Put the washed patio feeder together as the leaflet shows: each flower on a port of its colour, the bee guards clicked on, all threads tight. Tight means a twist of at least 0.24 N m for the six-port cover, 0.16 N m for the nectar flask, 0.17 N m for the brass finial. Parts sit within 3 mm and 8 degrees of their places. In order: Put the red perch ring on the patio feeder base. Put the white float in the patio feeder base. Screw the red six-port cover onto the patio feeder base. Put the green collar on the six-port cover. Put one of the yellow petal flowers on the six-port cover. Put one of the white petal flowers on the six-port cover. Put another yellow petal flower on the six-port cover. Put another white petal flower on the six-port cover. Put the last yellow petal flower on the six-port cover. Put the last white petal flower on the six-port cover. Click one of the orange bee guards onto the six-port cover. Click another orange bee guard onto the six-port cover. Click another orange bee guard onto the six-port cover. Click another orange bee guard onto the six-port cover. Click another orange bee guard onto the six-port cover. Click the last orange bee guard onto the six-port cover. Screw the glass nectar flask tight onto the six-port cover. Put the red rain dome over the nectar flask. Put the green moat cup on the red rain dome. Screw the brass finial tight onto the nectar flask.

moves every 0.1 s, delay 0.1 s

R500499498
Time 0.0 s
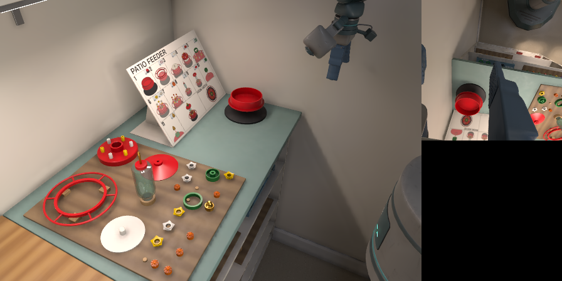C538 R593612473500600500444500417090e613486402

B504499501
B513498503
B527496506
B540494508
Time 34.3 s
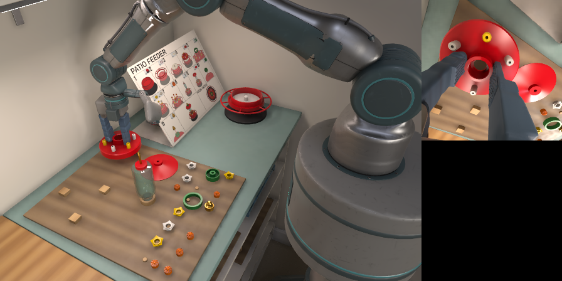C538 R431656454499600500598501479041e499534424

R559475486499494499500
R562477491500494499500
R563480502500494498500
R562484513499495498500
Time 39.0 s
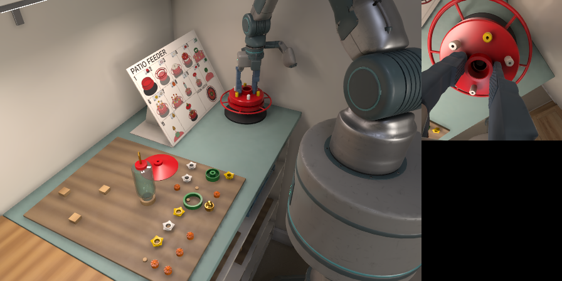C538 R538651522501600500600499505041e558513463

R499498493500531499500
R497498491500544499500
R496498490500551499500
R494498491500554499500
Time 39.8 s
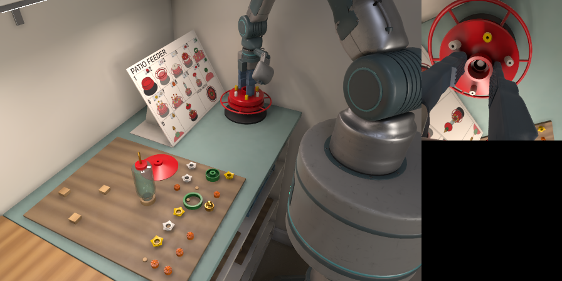C538 R535651517502600500532499405041e556511461

R490499499499555500500
R490499501499554500500
R491499503500554501500
R492499505500555501500
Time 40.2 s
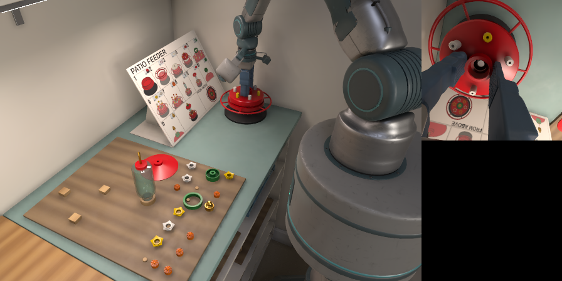C538 R531651517501600498455499411041e554512462

R493499507501555500500
R495499508501555500500
R497499509501555500500
R499499509501554499500
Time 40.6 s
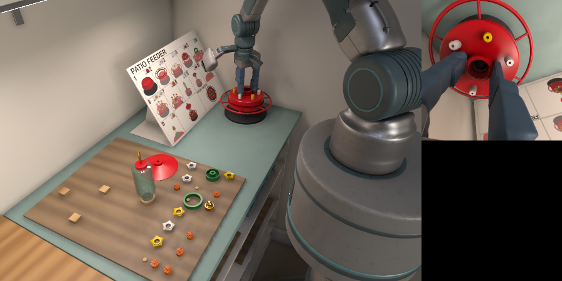C538 R528651520499600497404498471041e553514463

R501499509501553499500
R502499508501548499500
R503499506501539498500
R502499503501523498500
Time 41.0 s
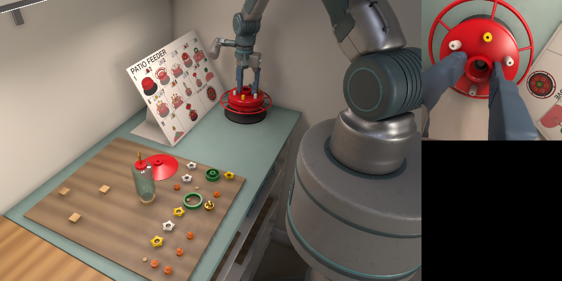C538 R529651524497600498410498543041e554516464

hold
hold
hold
R500499499500499499510
R500499499500499499505
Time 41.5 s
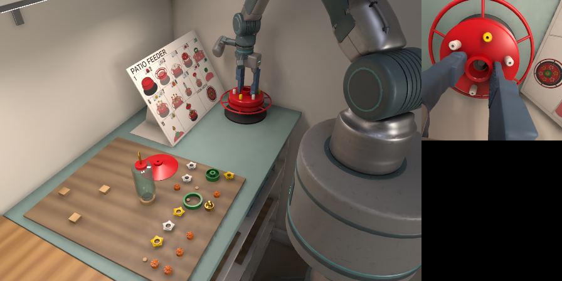C538 R529651524498600499416499555041e554516465

hold
hold
hold
R499498499500500499500
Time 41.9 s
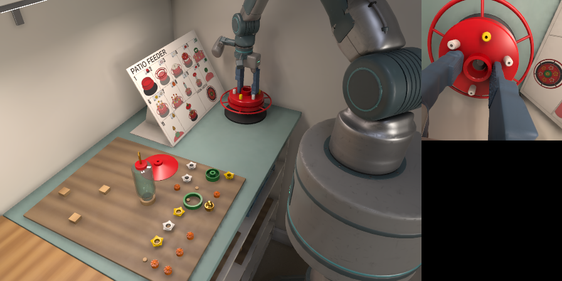C538 R529651525499600499416499554046e554516465

R498497499
R499495499
R500490498
R501485498
